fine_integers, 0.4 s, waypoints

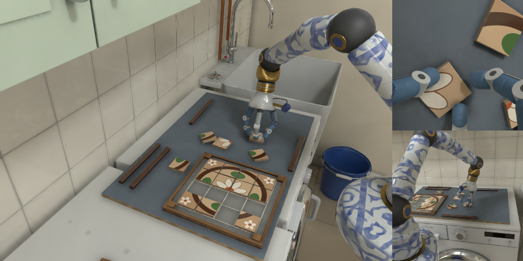R 516 -142 40, -4 30 -95, 80 58 15, 40, tips 0 -30 146, 20 11 144, -25 17 146. Base. Camera 307 768 651, 36 -75 -55, -90 -44 2
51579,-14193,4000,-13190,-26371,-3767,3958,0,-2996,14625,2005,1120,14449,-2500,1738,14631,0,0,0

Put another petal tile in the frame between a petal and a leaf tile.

51652,-11983,6374,-13308,-26326,-3785,2472,0,-2558,14506,2023,1117,14443,-2051,1218,14463,-1,-3,-3
